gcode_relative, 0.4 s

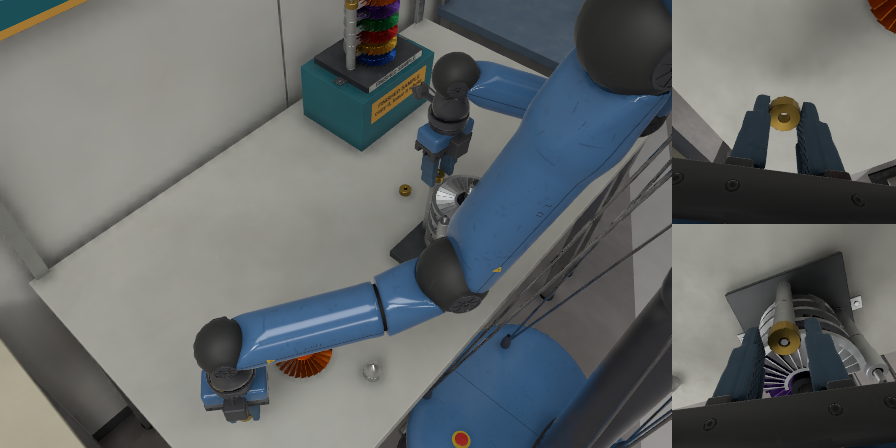R 357 37 191, 0 0 -100, -16 -99 0, 37. L 323 574 69, 0 1 -100, -65 -76 0, 26. Base. Camera -33 725 1004, 43 -45 -78, -73 -68 -1

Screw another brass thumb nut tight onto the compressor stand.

T1 G91 G1 X0.3 Y0.3 Z-0.4 A-0.1 B0.1 C-8.2 S0.0
T2 G91 G1 X0.0 Y0.0 Z0.0 A0.0 B0.0 C0.0 S0.0
